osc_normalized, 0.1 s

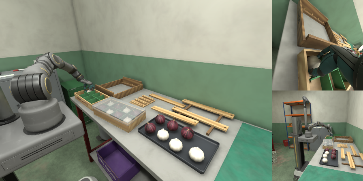R 425 413 801, -2 3 -100, 73 -69 -4, 29, tips 13 11 105, 13 67 105, 5 38 53. Base. Camera 43 -596 1204, 62 69 -38, 73 -68 -4

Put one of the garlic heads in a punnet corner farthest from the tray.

[-0.002, -0.003, -0.004, 0.000, 0.000, 0.000, 0.65, 0.000, 0.000, 0.000, 0.000, 0.000, 0.000, 0.000, 0.000, 0.000, 0.000, 0.000, 0.000]
